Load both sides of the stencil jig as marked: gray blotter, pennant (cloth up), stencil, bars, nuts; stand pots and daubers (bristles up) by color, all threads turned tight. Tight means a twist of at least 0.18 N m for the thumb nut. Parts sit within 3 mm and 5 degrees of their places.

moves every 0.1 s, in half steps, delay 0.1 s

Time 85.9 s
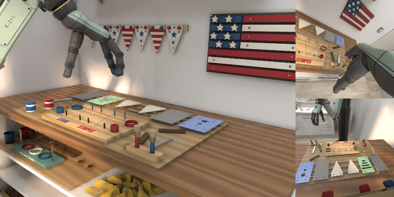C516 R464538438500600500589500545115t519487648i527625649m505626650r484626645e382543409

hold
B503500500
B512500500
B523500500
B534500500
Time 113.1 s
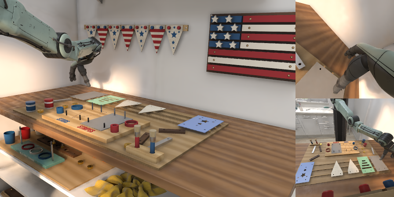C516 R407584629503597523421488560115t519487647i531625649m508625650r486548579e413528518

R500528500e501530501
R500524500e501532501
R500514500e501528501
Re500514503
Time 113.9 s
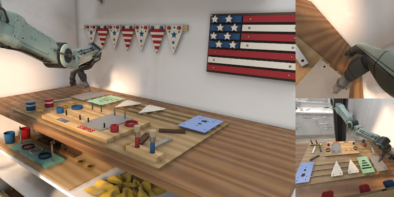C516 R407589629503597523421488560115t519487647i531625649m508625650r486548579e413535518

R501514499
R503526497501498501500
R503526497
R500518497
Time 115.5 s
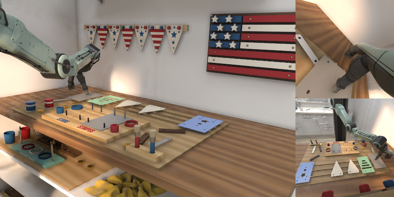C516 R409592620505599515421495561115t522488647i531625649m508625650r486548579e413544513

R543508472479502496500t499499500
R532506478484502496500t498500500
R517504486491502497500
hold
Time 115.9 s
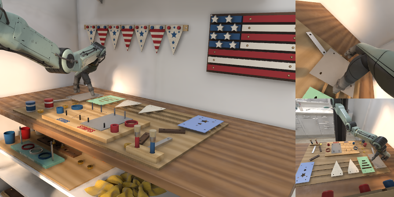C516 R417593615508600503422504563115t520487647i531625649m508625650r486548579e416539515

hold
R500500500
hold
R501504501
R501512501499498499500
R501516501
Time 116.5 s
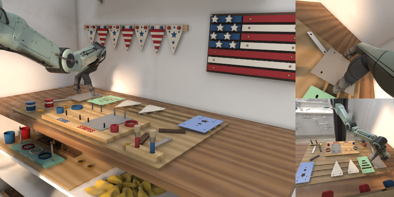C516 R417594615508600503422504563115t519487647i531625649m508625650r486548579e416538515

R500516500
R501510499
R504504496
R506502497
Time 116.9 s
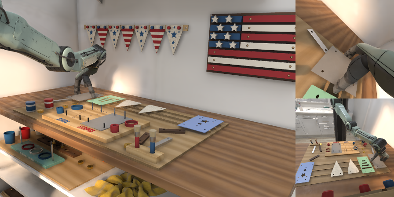C516 R417597614508600502422505562115t519487647i531625649m508625650r486548579e416538515

R504506499503500503500
R501508499506500506500
R501508499504498507500
R501508499503498506500
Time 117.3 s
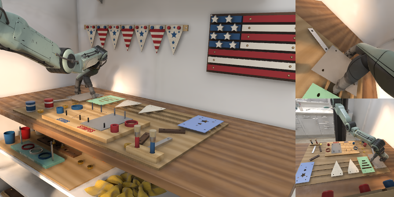C516 R418598614505600505422501562115t519487647i531625649m508626650r486548579e418540514

hold
hold
hold
R500502500t500505502i500496502m500499500
R500500500m500495500
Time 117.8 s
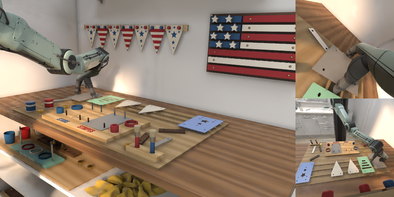C516 R418598614503600506421499562115t519486647i531626649m508626650r486548579e418541514

R500498500t500501500m500491500
Rt500502501i500497501m499500500
Rt500507502i500496501m500501500r500500498
R500498500i500497501r500500497
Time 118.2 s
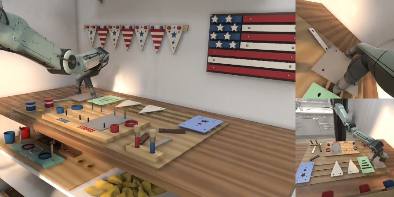C516 R418598614503600506421499562115t519485647i531624650m508623650r486548579e418540514

Rm500499500r500500496
Rr500500496
hold
R500498500r500501498
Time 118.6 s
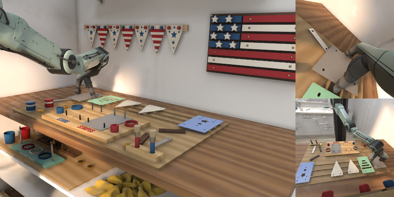C516 R418598614504600506421499561115t519488648i531625649m508625650r486548574e418540514

hold
hold
R500498500
R500496500
R500492500
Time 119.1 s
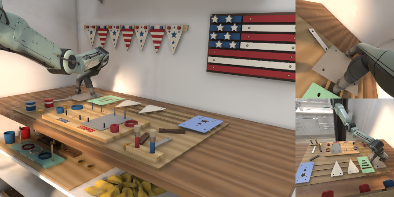C516 R418598614504600506421499561115t519488648i531625649m508625650r486549573e418540514

R499488499
R499482499
R500476500
R500470500
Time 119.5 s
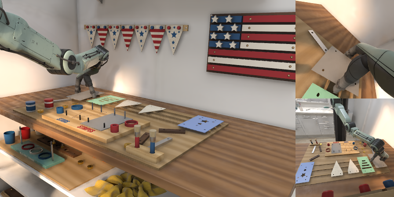C516 R418595614504600506421499562115t519488648i531625649m508624650r486549573e418540514

R500470500
R500480500
hold
hold
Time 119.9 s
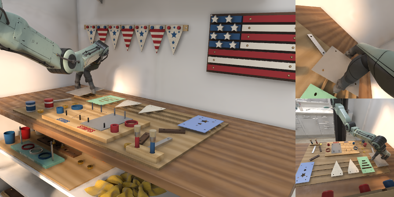C516 R418589614504600506421499562115t519488648i531625649m508624650r486549573e418540514

hold
hold
R501490499e500496497
R501476499e500482497
R500462500e499468499
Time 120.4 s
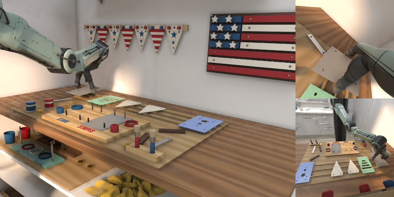C516 R418588614504600506421499562115t519488648i531625649m508624650r486549573e418538514

R500452500e500462500
R499456499e500464500
R500462500e499464499
R500468500e499466499
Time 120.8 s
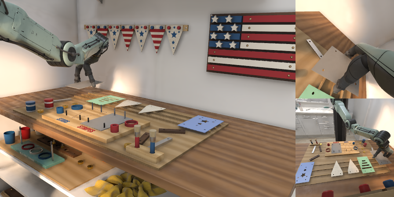C516 R418578614504600506421499562115t519488648i531625649m508624650r486549573e418530514

R500466500e499466499
R500466500e499466499
R500468500e499466499
R500466500i499496501m501498501r500501499e499466499
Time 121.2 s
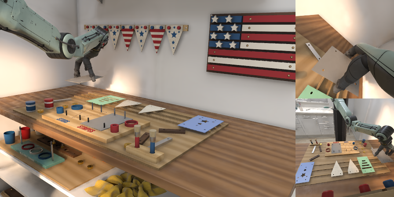C516 R418571614504600506421499562115t519488648i531625649m508624650r486549573e418522514

R500466500e499468499
R500474500e500470497
R501488499e500476497
Re501488496
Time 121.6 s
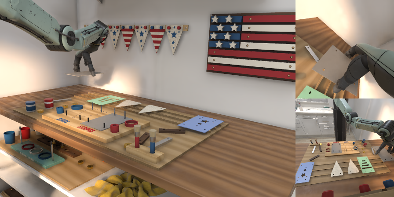C516 R418565614504600506421499562115t519488648i531624649m509624650r486550572e418516514

R500500500
hold
hold
R505504474
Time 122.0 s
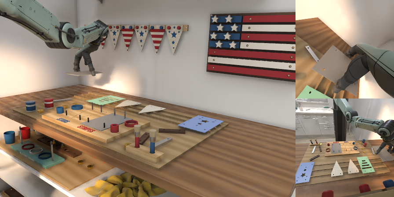C516 R418565614504600506421499562115t519488648i531624649m509624650r486550572e418515514

R509510448501500499500
R514516430
R517516425
R517520416500502500500
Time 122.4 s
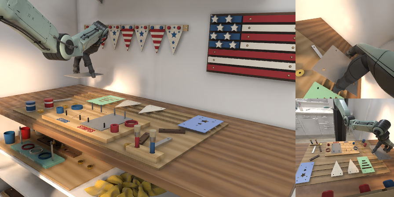C516 R420567603504600507421499562115t519488648i530624649m509624650r486550572e418532503

R518522406
R519524402500500500500
R521524401
R519524399
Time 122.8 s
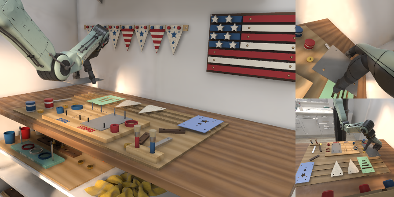C516 R424572583505600509422498562115t519488648i530624649m509624650r486550572e418548487

R519524399
R519524399499500499500
R521524398
R521522398500500500500
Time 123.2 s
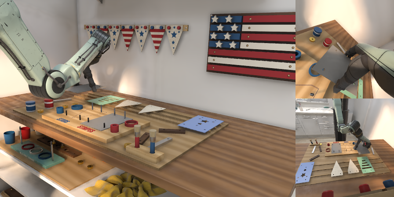C516 R429577561506599509422499562115t519488648i530624649m509624650r486550572e416559471

R521522401
R521524401
R519524402499500499500
R517522411i501497501m499498500
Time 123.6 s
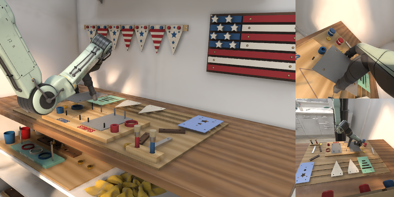C516 R434582540506599510422498562115t519488648i530624649m509624650r486550572e413567455

R513518426
R509514450
R505510477
R501506496
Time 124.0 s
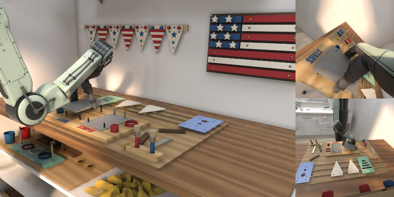C516 R436586526506599510422498563115t519488648i531625649m508624650r486550572e410569448

R500506500
hold
hold
R500500500
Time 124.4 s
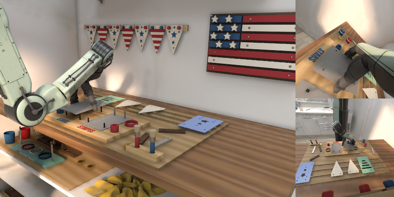C516 R437587526506599509422499562115t519488648i531625649m508624650r486550572e410569448

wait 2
R500504500504502496500
R500510500510502493500
R499510499508500494500
R500506500i499496501
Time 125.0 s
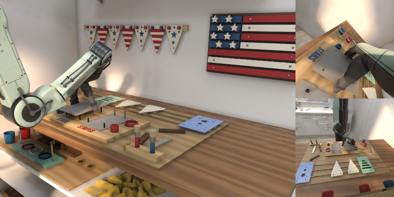C516 R437588526509599513422499563115t519488648i531625649m508624650r486550572e408570445

R500506500
R500508500
R500510500
R500510500
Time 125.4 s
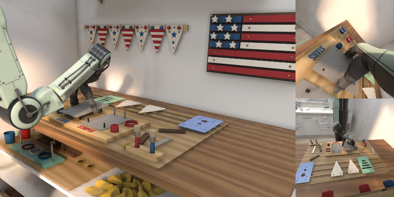C516 R437590526510599514422499563115t519488648i531624649m508624650r486550572e407570444

R500506500
hold
hold
R500502500499500501500
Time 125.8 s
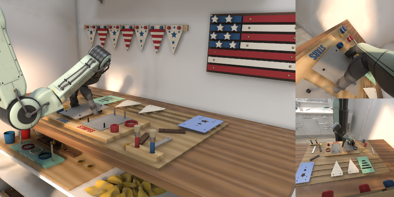C516 R437591526510599514422499563115t519488648i531624649m508624650r486550572e407570444

R501508501497500503500
R501510501496500501500
R501510501496502501500
R500508500497502503500
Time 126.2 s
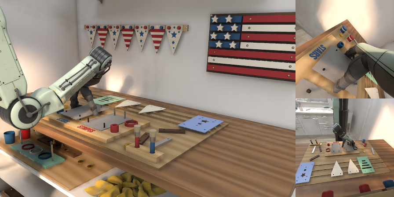C516 R437593526509599512422499563115t519488648i531624649m508624650r486550572e408570445

R500508500497500503500t500504501i500497501m500499500
Rt500501500i500499500m500499500
R500502503t501500500i500501500m500501500
Rt501500500
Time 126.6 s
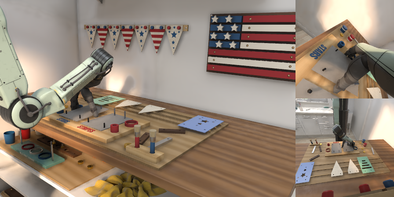C516 R437594526507599510422499563115t519486647i531624649m509624650r486550572e408570445

Rt500499500i500501500
Ri500501500
Rt500499500i500502499
Rm499502500
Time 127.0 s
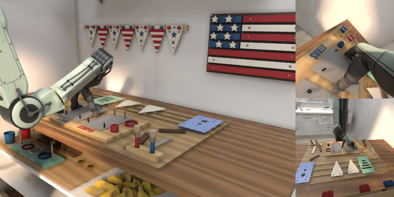C516 R437594526507599510422499563115t519485647i531626649m509623650r486550572e408570445

R500500500
Rm499503500
Ri500504499
Rm499504500
hold
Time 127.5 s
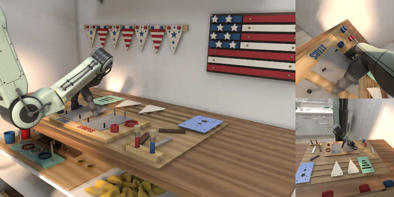C516 R437594526507599510422499563115t519485647i531627648m509624650r486550572e408570445

R500496503t500504501i500494501m499502499r500498508
R507472510t500507502i500490502
R519450524i500492501
R542458549t500506501i500499501m500501500
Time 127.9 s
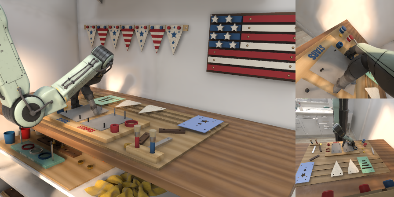C516 R438588529507599510422499563113t519490648i531619650m508625650r486548580e411569449

R561480570i500502500
R569490581500500503500t500502500
R569492584
R569492581
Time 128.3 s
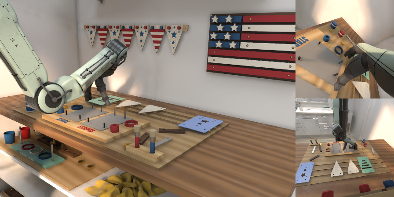C516 R452585545505599509422498563111t519493649i531621650m508626650r486548580e424560464

R568492579t500496500i500499500
R565494577500500500500t500500501i500497501m500497501r500500498
R562494574t500497500i500498500m500498500r501500500
R556494565t500501500i500498500m500496500r500500501
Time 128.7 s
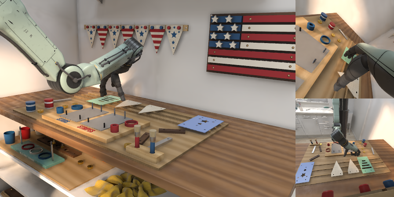C516 R466584562505600508422498563110t519492649i531619650m508624650r487548579e436546479

R549494559t500502500m500496500r500500501
R545496552t500503500m500495500
R540496547t500501500
R536496540503500500500
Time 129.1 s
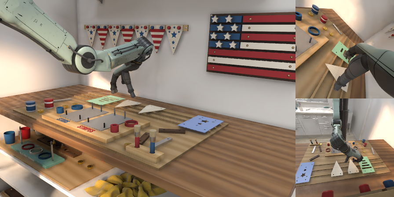C516 R476583574505600508422498563106t519494649i531618650m508618650r487548580e445531489

R530496535
R520498522t500498500
R507498510t500499500i500498500m500498500r500500499
Rt500498500i500500499m500500499
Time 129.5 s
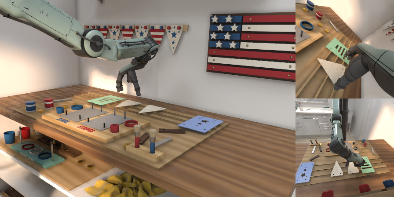C516 R481582580504599509422497563106t519493649i531617650m508618650r487548580e450521494

R500500500t500501500i500501500m500500499r499500500
Rt500499500i500501500m500501500r500500501
R501506499t500501500
R500520500t500502500e500516500
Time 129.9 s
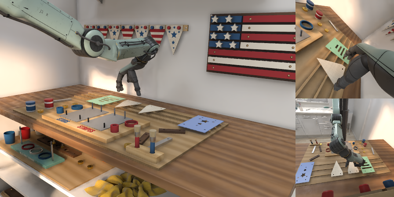C516 R481583580505599510422498563107t519492649i531618650m508618650r487548580e449521494

R500534500t500501499e501532501
R500540500t500500499e500540500
R500530500t500500499e500538500
R500516500e500522500
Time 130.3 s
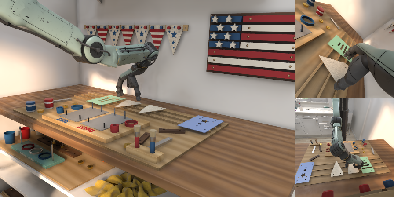C516 R481591580505599510422498563105t519494648i531618650m508618650r487548580e449529494

Re501506501
hold
hold
hold
R499520499497500500500
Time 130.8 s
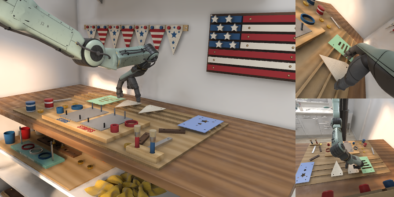C516 R481591580505599510422498563104t519495648i531618650m508618650r487548580e449529494

R499538499
R499536499
R500522500
R500510500
